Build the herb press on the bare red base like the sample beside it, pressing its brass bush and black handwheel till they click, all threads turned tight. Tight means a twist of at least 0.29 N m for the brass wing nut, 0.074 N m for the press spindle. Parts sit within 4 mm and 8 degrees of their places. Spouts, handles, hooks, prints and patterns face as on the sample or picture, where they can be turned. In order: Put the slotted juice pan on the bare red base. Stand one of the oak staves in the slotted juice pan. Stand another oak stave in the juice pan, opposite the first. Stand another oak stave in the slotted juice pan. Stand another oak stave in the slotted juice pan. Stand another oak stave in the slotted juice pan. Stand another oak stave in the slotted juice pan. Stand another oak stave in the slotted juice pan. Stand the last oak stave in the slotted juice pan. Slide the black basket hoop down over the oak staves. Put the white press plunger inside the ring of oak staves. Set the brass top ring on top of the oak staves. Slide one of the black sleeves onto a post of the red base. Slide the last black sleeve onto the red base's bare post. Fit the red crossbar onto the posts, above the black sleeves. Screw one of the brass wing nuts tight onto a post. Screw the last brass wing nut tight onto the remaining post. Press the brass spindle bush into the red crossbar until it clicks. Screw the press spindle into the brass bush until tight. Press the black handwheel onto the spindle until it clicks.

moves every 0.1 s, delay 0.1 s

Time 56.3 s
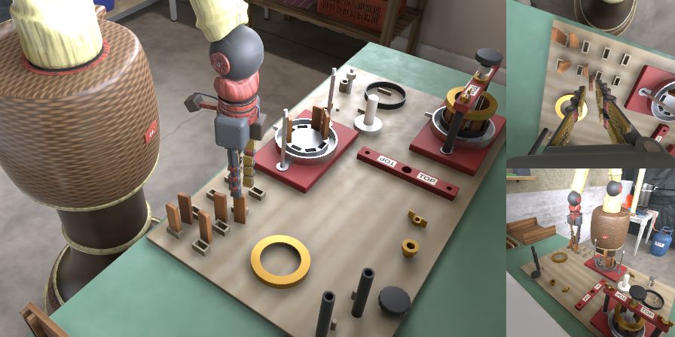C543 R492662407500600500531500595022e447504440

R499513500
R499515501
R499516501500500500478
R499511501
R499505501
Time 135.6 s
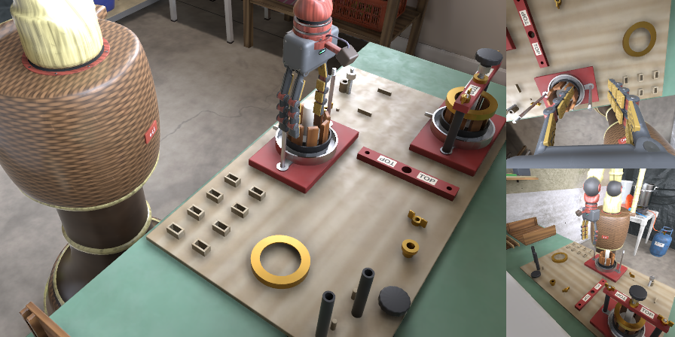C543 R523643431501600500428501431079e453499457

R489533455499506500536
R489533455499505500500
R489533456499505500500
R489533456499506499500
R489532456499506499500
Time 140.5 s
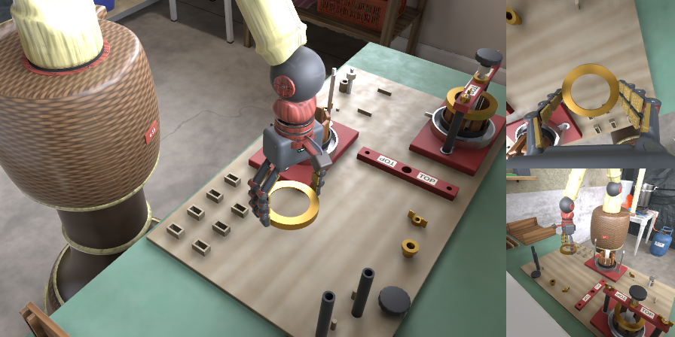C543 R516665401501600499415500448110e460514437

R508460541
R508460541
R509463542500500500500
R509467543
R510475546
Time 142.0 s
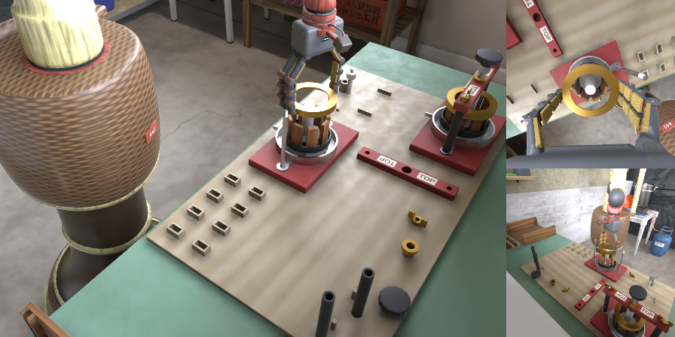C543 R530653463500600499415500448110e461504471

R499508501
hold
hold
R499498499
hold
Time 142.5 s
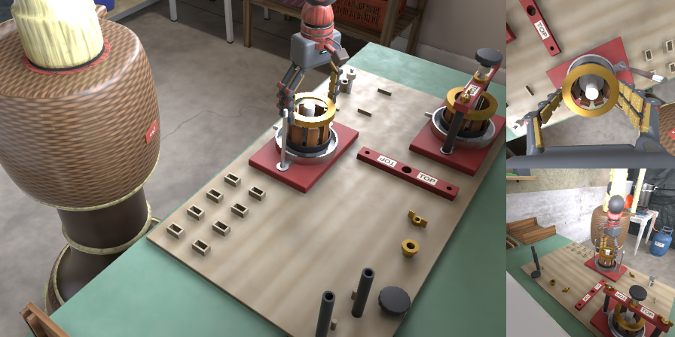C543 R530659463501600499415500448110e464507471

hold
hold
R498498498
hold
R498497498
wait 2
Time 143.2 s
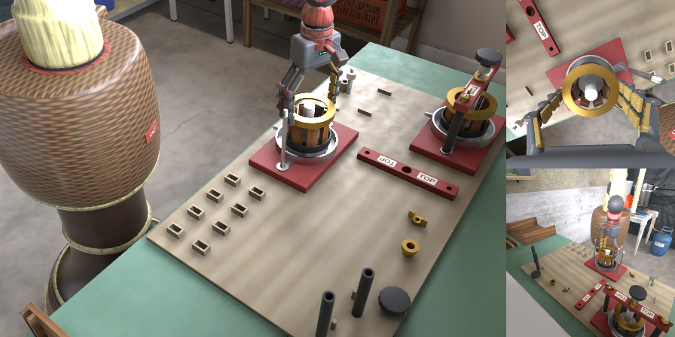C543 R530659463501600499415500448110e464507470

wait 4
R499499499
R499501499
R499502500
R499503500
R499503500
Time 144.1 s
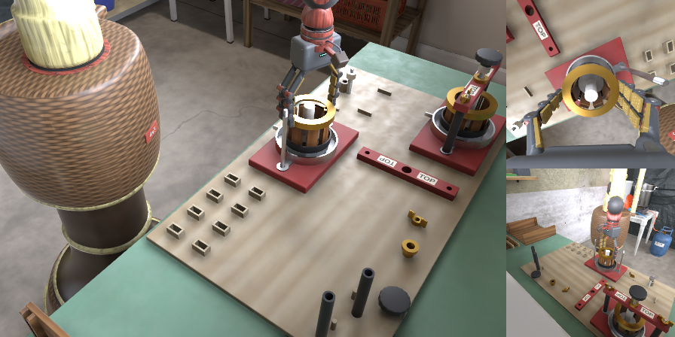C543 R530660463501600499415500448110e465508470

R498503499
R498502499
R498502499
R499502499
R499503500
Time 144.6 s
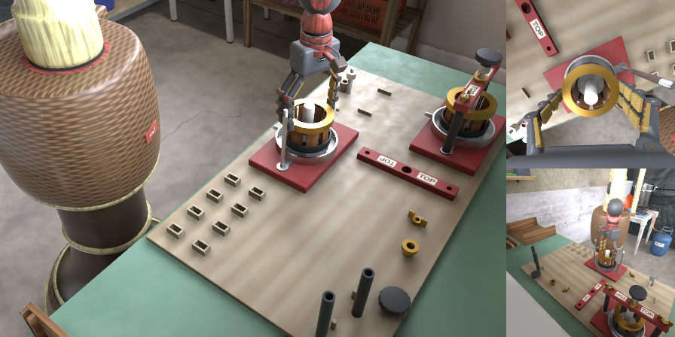C543 R530663463501600499415500448110e466510470

R499502500
hold
R499498499
hold
hold
hold
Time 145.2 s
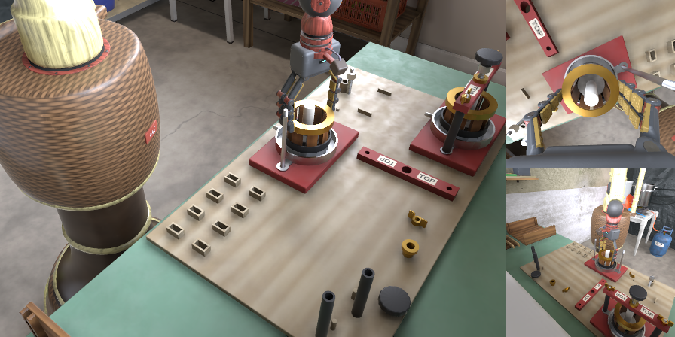C543 R530664463501600499415500448110e467510470

hold
hold
R498498499499500500511
hold
R498498500500500500500
hold
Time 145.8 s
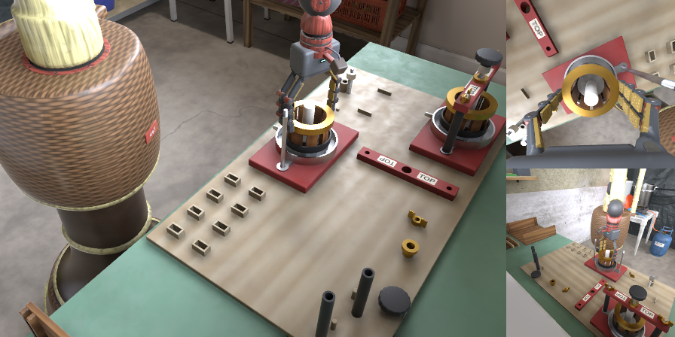C543 R530664463501600499415500448110e467510470

R499497499
hold
hold
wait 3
R499494499
R499488499
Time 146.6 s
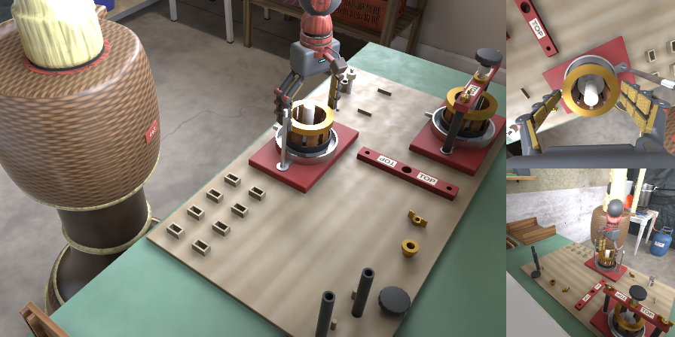C543 R530663463501600499415500448121e466510470

R499476499
R499465498
R500456493
R501455486500500500460
R502463474500500500460
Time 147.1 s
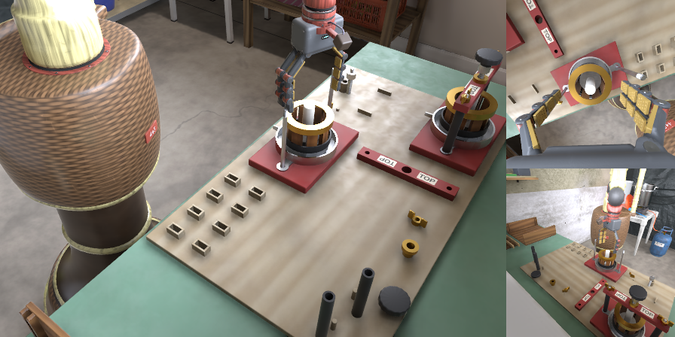C543 R530647461501600499415500448121e459503470

R504473463500500501460
R506486455
R507495450500500500460
R506502447500500500460
R505504446500500500460
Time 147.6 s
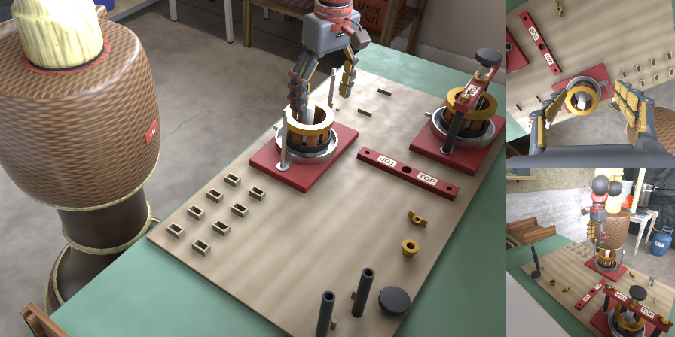C543 R533639440501600500415500448097e456500462

R505505447499500500460
R505505447499500500460
R506505447499500500460
R506505447499500499467
R506506447
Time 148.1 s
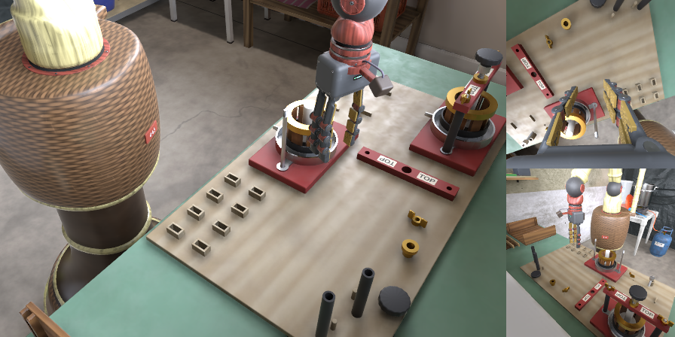C543 R537642412500600500415500447051e461506448

R506505447
R506505447
R506505447
R506506448500500500500
R506506449
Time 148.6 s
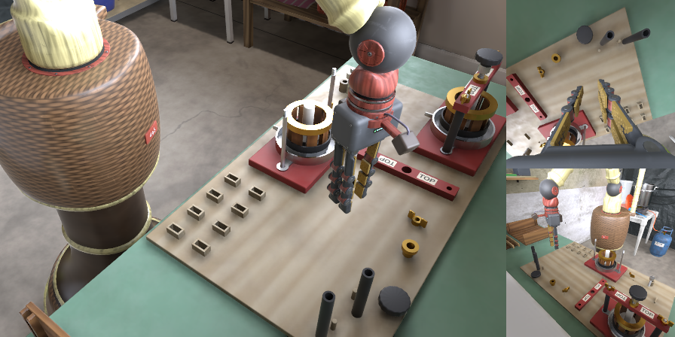C543 R540646383500600500415500447032e466516433

R507506449
R506505452
R504506461
R503506472
R502504485
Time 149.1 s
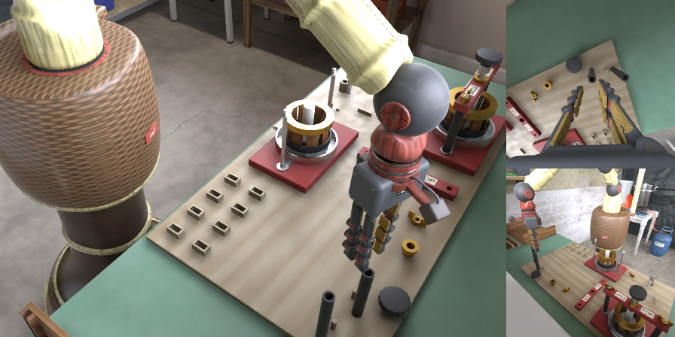C543 R543650358500600501415500447032e470531418

R500502495
hold
hold
hold
hold
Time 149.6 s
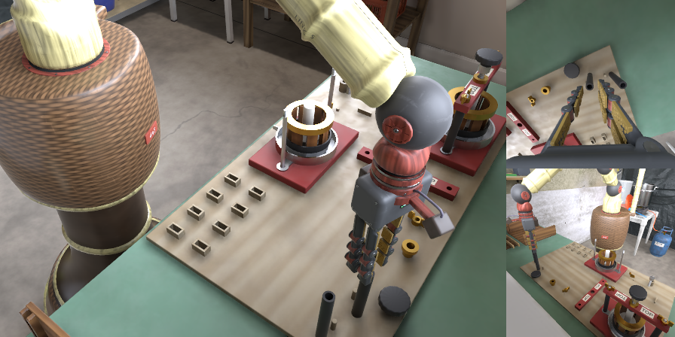C543 R544651356500600500415500447032e471534416

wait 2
R500498502
R500497503
hold
R499498502
hold
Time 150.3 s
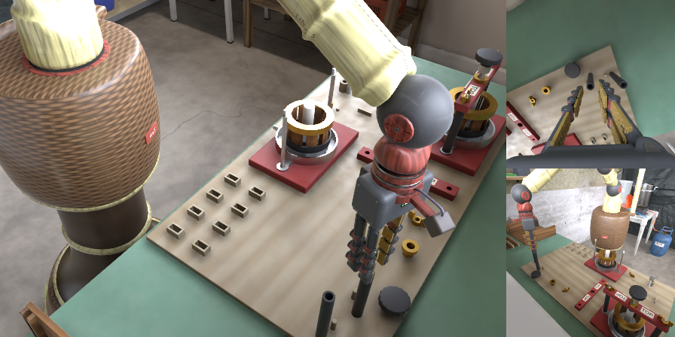C543 R544651356500600500415500447032e471534416

hold
R499502502500501500500
R499506502
R499511501
R500514501
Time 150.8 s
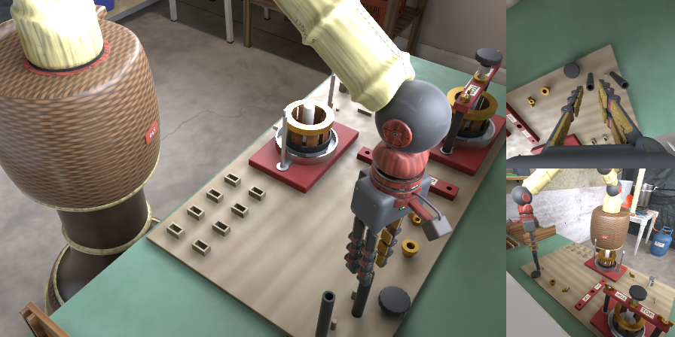C543 R544653356500600500415500448032e471535416

R499517501
R499517502500500500478
R499511501
R499504501
R499499501
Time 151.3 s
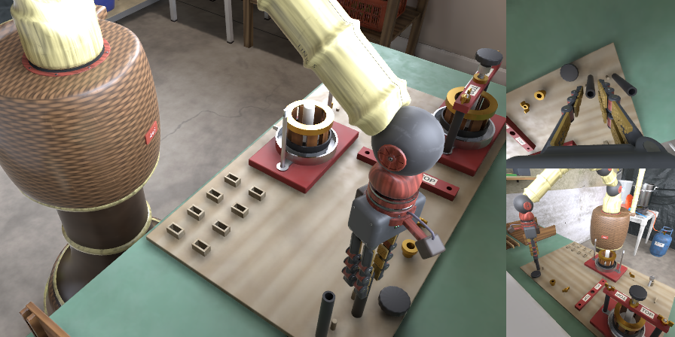C543 R544662356500600500415500448031e473540415

hold
hold
hold
hold
R499493502
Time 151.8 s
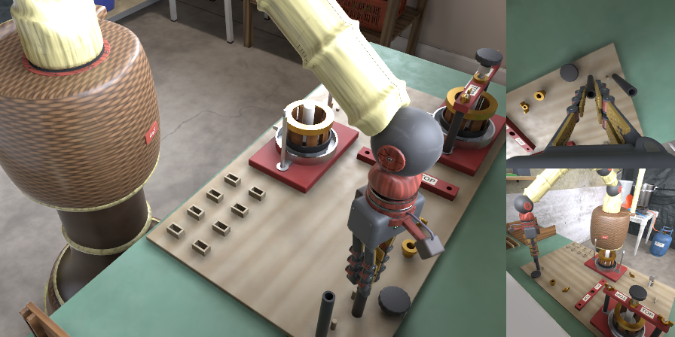C543 R544662356500600500415500448017e473540414

R499487503
R497476507
R495467513
R492462523
R489464534
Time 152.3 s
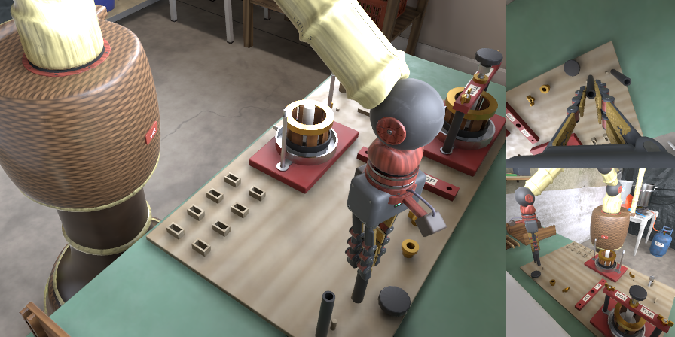C543 R543652360501600500414500448017e471533417

R486470543
R484474548
R483477550
R483477550
R482478550
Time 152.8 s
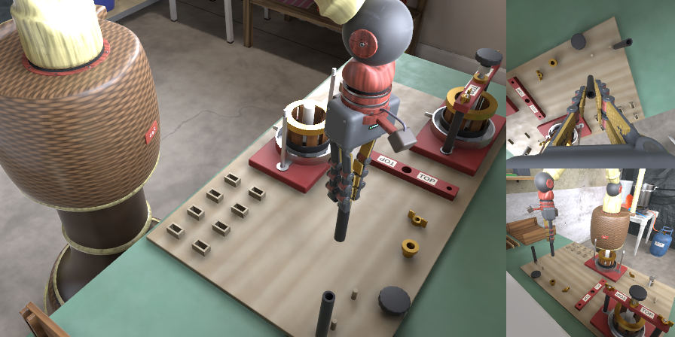C543 R536638382501600499414500448017e462514432

R482477550
R483477551
R483477551
R483478550
R483478550
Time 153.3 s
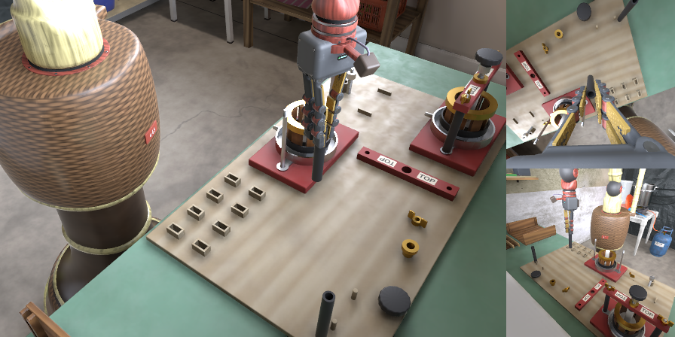C543 R527627408501600499414500448017e451499448

R483477550
R483477550
R483479549
R484482546
R487488537
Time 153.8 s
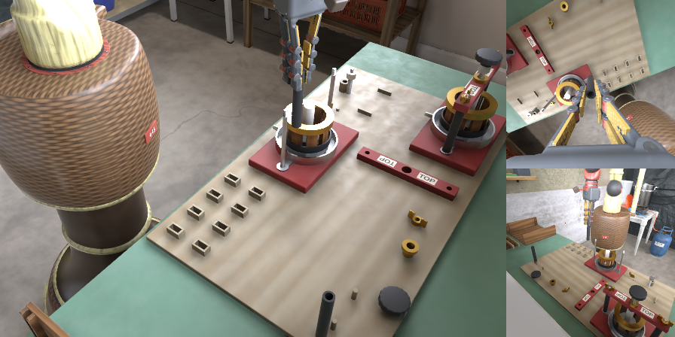C543 R518616434501600499414500448017e437488462

R490494526
R494499514
R498500505
R499500501
hold
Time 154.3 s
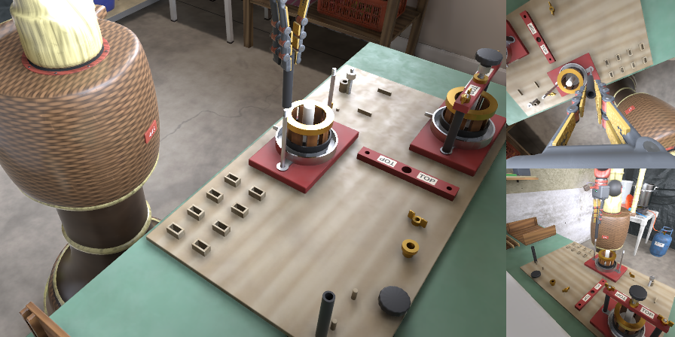C543 R515615444500600500414500448017e432486467

hold
hold
hold
R499499499
R498499497
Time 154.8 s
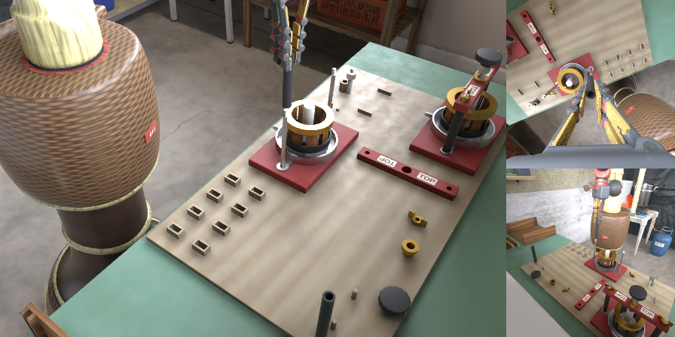C543 R515615444500600500414500448017e432486467

R498499497
hold
hold
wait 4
R499499499
R498501499
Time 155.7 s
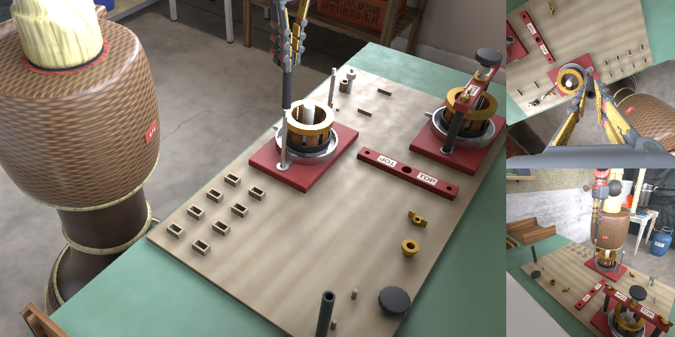C543 R515615444500600500415500448017e432486467

R498503499
R498503499
R498503499
R498503499
R498503499
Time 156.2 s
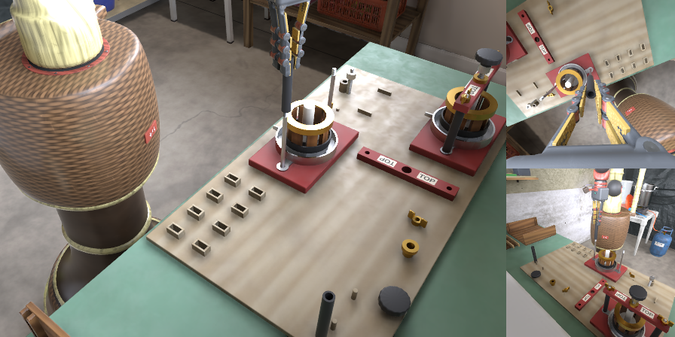C543 R515617443500600500414500448017e433486467

R499503500
R499502500
hold
hold
hold
R499502499
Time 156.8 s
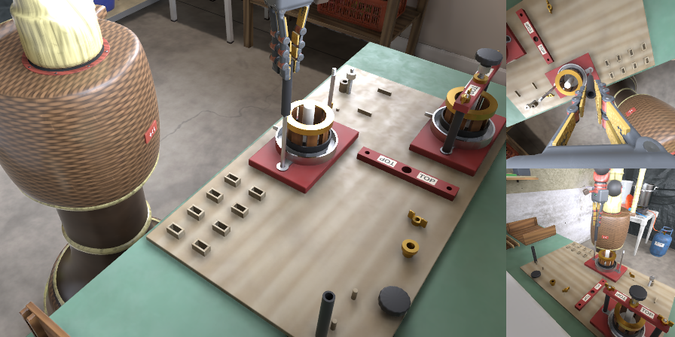C543 R515619443500600500414500448017e434487467

R499508499
R499517499
R498524500
R498529500
R498530500
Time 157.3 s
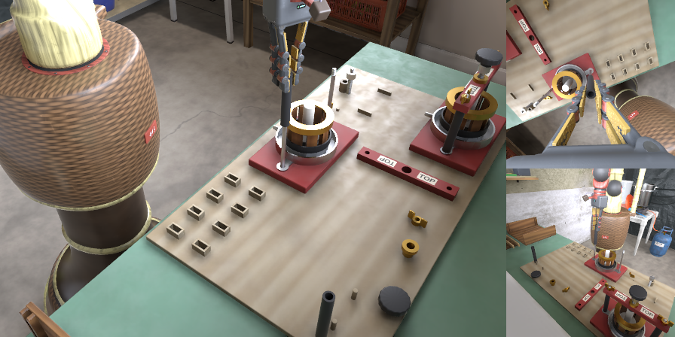C543 R515627443500600500414500448017e438489465

R499530499
R499530499
R499530499
R498530500
R498528500
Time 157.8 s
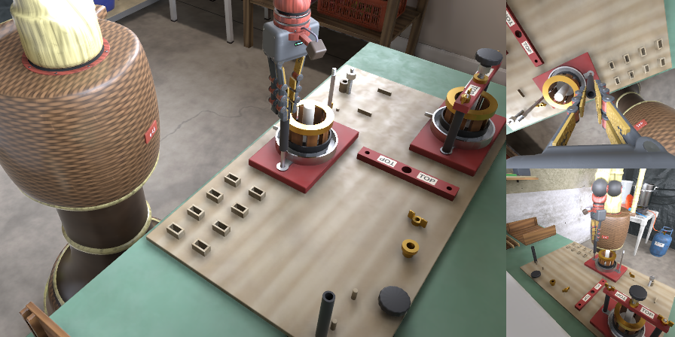C543 R515645443500600500414500448017e447496463

R499525499
R498520499
R498512499
R498504499
hold
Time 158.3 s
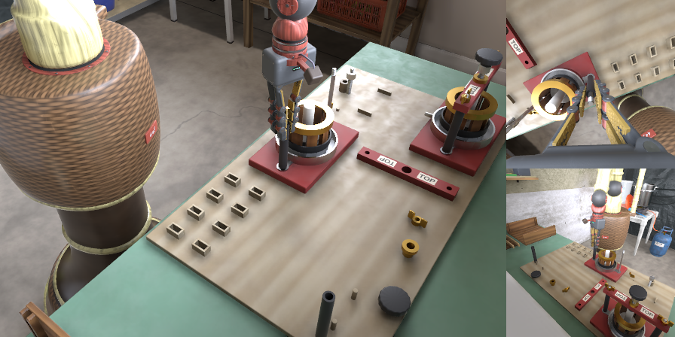C543 R515656443500600500414500448017e454502461

hold
R498499499500500500511
R498498499
hold
hold
hold
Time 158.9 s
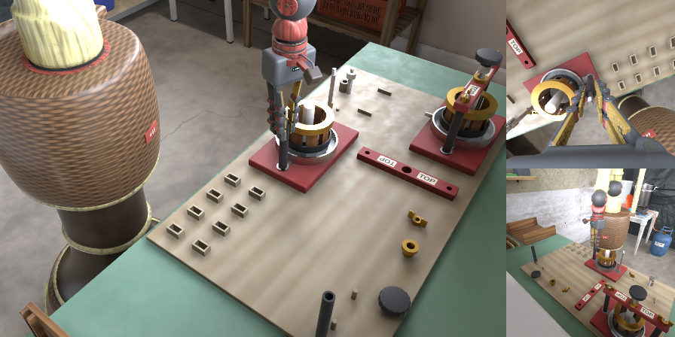C543 R515656443500600500414500448022e454502461

hold
hold
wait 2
R499494500
R499488500
R499476499
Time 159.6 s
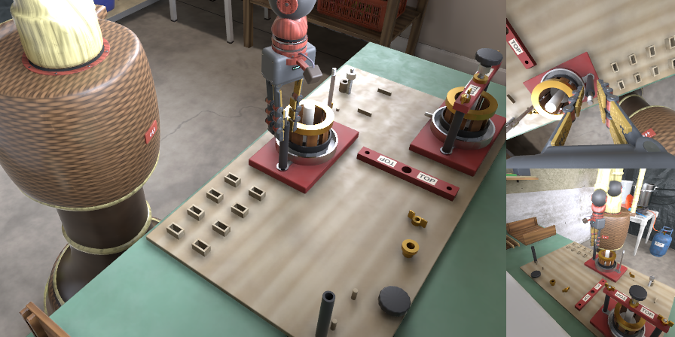C543 R515654443500600500414500448028e454502461

R499466497
R500459491
R501462483500501501504
R504473470500502501500
R505487459500502501500
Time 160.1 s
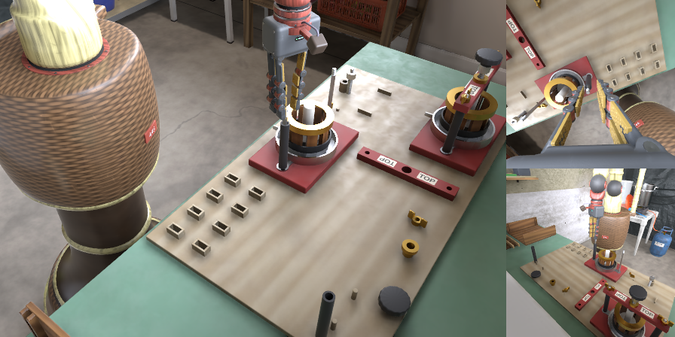C543 R515637439500600500414500449028e445495462

R505499451500502500500
R506505447500503500500
R505507446500503500500
R505507446499503500500
R505507447499503499500
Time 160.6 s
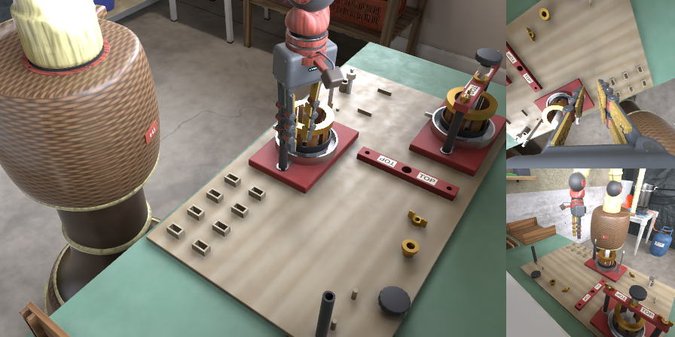C543 R519638412499600501412500453031e449499450

R506508447499503499500
R506508447
R506508447499502500500
R506508447499503500500
R506508447499503500500
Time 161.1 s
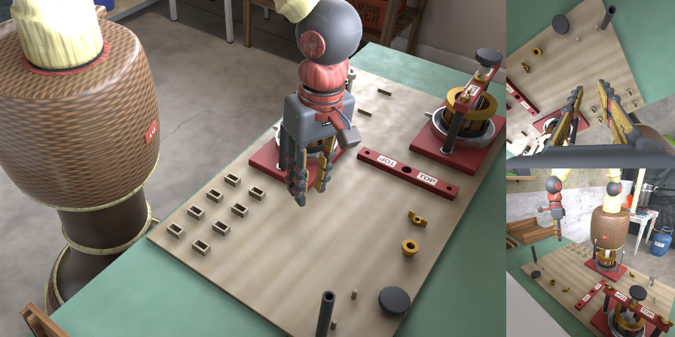C543 R522643384500600501410500457032e455508435

R506507448499503500500
R506507449499503499500
R506507449498503499500
R505508452
R505508461499502500500
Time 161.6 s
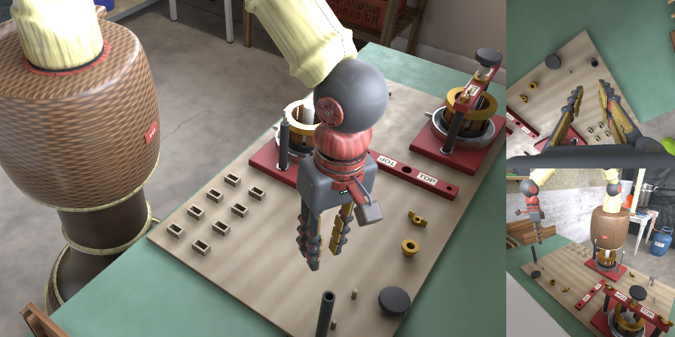C543 R526648356500600501407500462032e460521419

R504507471
R502505485499501499500
R500502495
R499500501
hold
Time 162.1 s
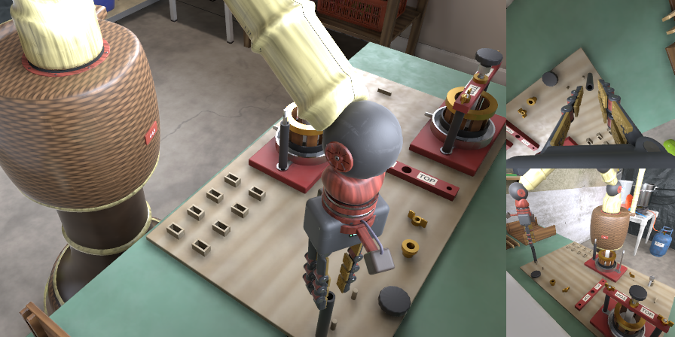C543 R527651345500600501407500464032e462530411

hold
hold
hold
hold
R500497503
hold
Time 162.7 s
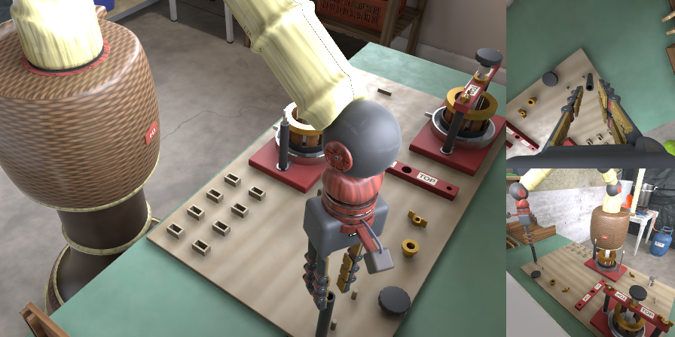C543 R527651345500600500407500464032e462531411

hold
hold
R499502502
R499506502
R499511502
R500514501
